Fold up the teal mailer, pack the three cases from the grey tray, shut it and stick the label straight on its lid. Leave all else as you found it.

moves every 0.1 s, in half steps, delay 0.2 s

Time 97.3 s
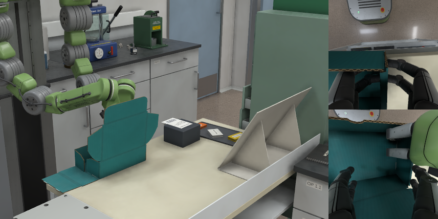C519 R459680657520596519568472568126t519426646i518574646m482574646r482426647e376638672 L459693682500600500573500568005t519511629i518490630m482491630r482513629e414643744

R490540494498500502500i500497502
R490542494i500493504m500493503
R492538498i500487506m500488506
Ri500482508m500483508
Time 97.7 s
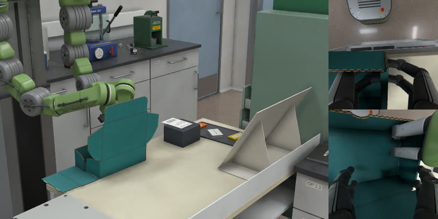C519 R458683655523595521567469568126t519426646i518585641m482584641r482426647e374639672 L459693682500600500573500568005t519511629i518490630m482491630r482513630e414643744

Ri500478510m500481509
Ri500478509m500481508
R496526502i500476510m500479509
R492532500i500474510m500477509
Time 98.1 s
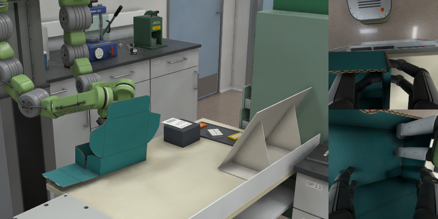C519 R458684655525594522566467567126t519426646i518585642m482584642r482426647e373640672 L459693682500600500573500568005t519512629i518490630m482491630r482513630e414643744

R490540496i500472510m500475509
R488546494i500470510m500473509
R488552494i500467511m500471510
R490550498i500464511m500468511
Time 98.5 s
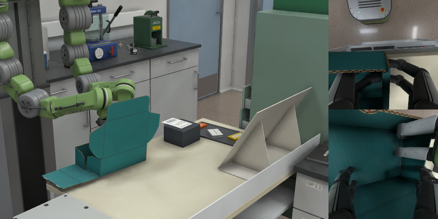C519 R457685654526594524565465567126t519426646i518585642m482585642r482426647e372641671 L459693682500600499573500568005t519512629i518490630m482491630r482513630e414643744

Ri500460512m500464512
Ri500457513m500461512
Ri500454512m500459512
R492546500486502518500i500452512m500457512
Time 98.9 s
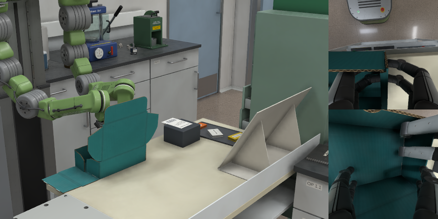C519 R457686654528593525564463567126t519426646i518586641m482586641r482426647e372641671 L459693682500600499573500568005t519511629i518490630m482491630r482513630e414643744

R490554498490502514500i500450512m500454512
R486564496492504514500t499501501i500448512m500453512
R484572492492504518500i500448511m500452511
R482580492490504522500t499503501i500447511m500451510
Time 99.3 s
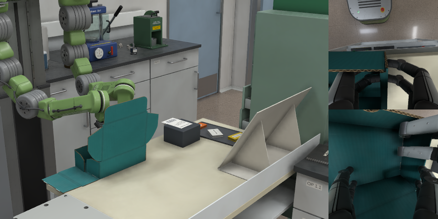C519 R457685654529592526564461567126t519424645i518584642m482583643r482426647e372641671 L459693683500600499573500568006t519511629i518489630m482490630r482513630e414643744

R504504494500500500500t499504501i500446511m500449510 L504504494
R504504496502500500500m500447511
Rt500501500m500455507 Lr500498499
Rt500499500i500518498m500511499 Lr500499500
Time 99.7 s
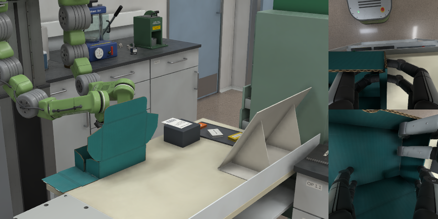C519 R458684654532590530562457565114t518427647i518557651m482561650r482426647e371641670 L459694682500600499573500568005t519511629i518490630m482489630r482512629e414643743

R498506502i500536495m500533496 L498500504
Rt500497499i500537493m500537493r500498499
R498488500t500496499i500521494m500523494
R498464500t500499500r500497499
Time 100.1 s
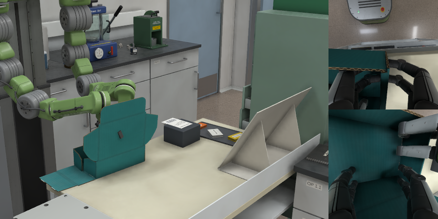C519 R458685653528592527564461566116t518428647i518559652m482558652r482428647e372641670 L460694682500600499573500568005t519511629i518490629m482490630r482512630e414643743

R488450500494502504500
R472454498486506516500m500502499r500499500
R460460499480508522500r500501500
R460460497478508524500
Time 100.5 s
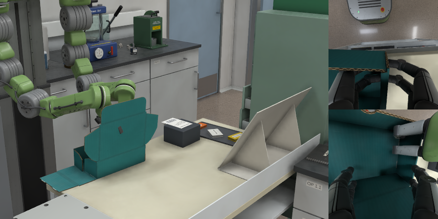C519 R456678653526594524566465567126t518426647i518573647m482573647r482425646e373639671 L460694682500600500573500568005t519511629i518490629m482490630r482512630e414643744

R452472483482506522500
R443488463486504518500
R452498465490502512500
R476500482 Lr500500501
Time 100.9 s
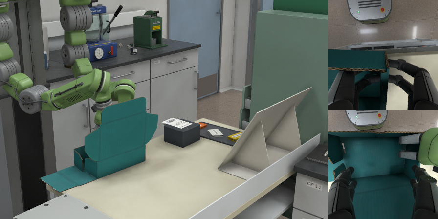C519 R446672649511599509573485566126t518426647i518573647m482574647r482426646e372636672 L460694682500600500573500568005t519511629i518490629m482490630r482512630e414643744

hold
hold
hold
hold
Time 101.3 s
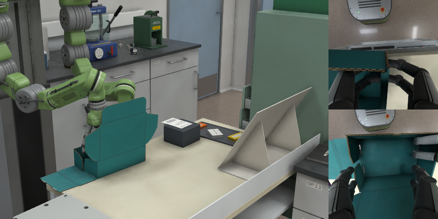C519 R442672645508600506574490566126t518426647i518573647m482574647r482426646e371635672 L460694682500600500573500568005t519511629i518490629m482490630r482512630e414643744

R500504494502498500500
R502510490
R498512496502498500500
R492512506
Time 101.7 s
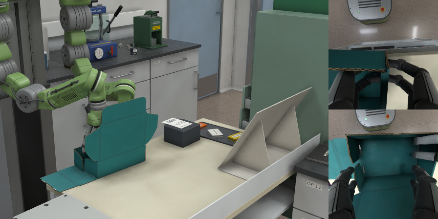C519 R442673645507599507574490567126t518426647i518573647m482574647r482426646e371635671 L460694682500600500573500568005t519511629i518490629m482490630r482512630e414643744

R488512510
R488510512
R492502508500500500500r500501501
R498492504r500502501
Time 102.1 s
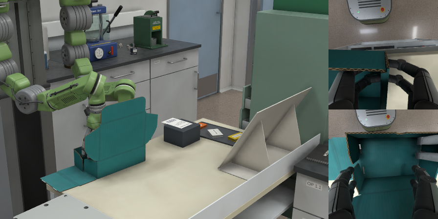C519 R441675645507599507573490568126t518426647i518573647m482574647r482425646e370637672 L460694682500600500573500568005t519511629i518490629m482490630r482512630e414643744

R502476506
R512468512504500498500r500502501
R540486521510500488500
R568512531518500478500r500499500
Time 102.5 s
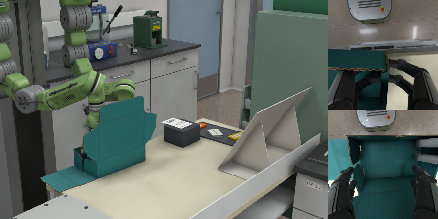C519 R441672646508599507573490568126t518426647i518573647m482574647r482426646e371635672 L460694682500600500573500568005t519511629i518490629m482490630r482512630e414643744

R575534541516500480500r500499500
R567544543510502488500 Lm501504498r500499500
R540532531
R514514512502500496500r500501500
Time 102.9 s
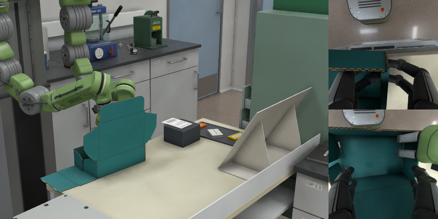C519 R455676654518597517571475566126t518426647i518573647m482574646r482425647e376638672 L460694682500600500573500568005t519511629i518490629m482490630r482512630e414643744

R500504502
hold
hold
hold
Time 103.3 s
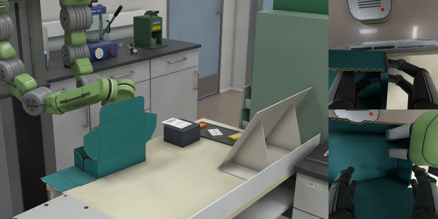C519 R458679656520596519571473565126t518426647i518573647m482574647r482426647e376638672 L460694682500600500573500568005t519511629i518490629m482490630r482512630e414643744

hold
hold
hold
R500498502
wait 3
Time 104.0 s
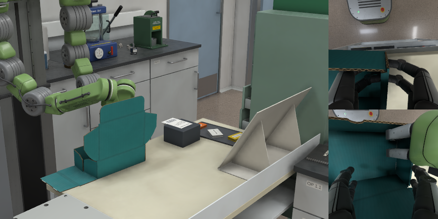C519 R459679657520596518571473565126t518426647i518573647m482574647r482426647e376638672 L460694682500600500573500568005t519511629i518490629m482490629r482512630e414643744

R500502500496500498500
R500508498494500498500
R496520494494500500500
R490530492
R488538490m500498501
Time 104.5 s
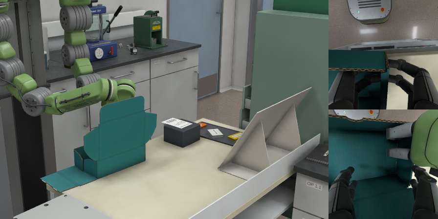C519 R459680656521596516570474566126t518426647i518575646m482575646r482426647e376639673 L460694682500600500573500568005t519511629i518490629m482490629r482512630e414643744

R488544492i500493503
R488546494i500488506m500490505
R490546496496502508500i500483508m500485507
R492546498i500477510m500480509
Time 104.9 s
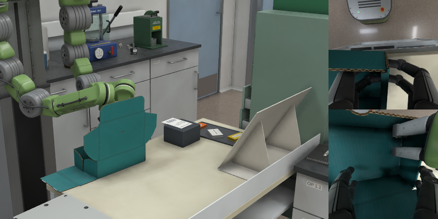C519 R458683654525595517569470566126t518426647i518588640m482586641r482426647e373641673 L460693682500600500573500568005t519512629i518490629m482490630r482512631e414643743

R492544500i500472512m500475511
R492542500i500468513m500471512
Ri500464514m500467513
Ri500461515m500464514
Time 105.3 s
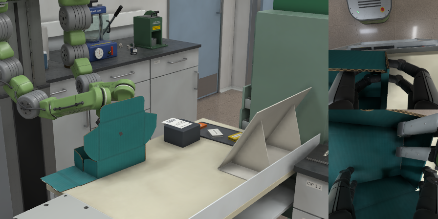C519 R457685654528594520567466566126t518426647i518591637m482590638r482426647e372642672 L460694682500600500573500568005t519511629i518490629m482490630r482512631e414643743

Ri500458515m500462514
Ri500455515m500459514 Lt500495497i501507495m501506496r500497498
Ri500452515m500457514 Lt500490494i501514490m501514491r500488493
Ri500450514m500455513 Lt499484489i501522483m501522484r500480486
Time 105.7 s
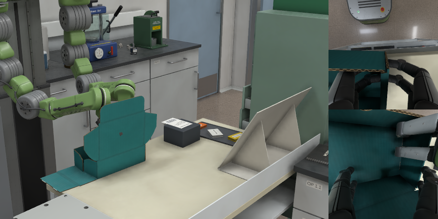C519 R458685654529594521567465566126t518426647i518588639m482587640r482426647e372642672 L460693682500600500573500568005t519511629i518490629m482490630r482512631e414643743

Ri500448514m500454513 Lt499483488i501523481m501523482r500479486
Ri500447513m500452512 Li501524481m501524482
Ri500446512m500451511 Li501524481m501524482r500480487
Ri500446511m500450510 Li501524481m501524482
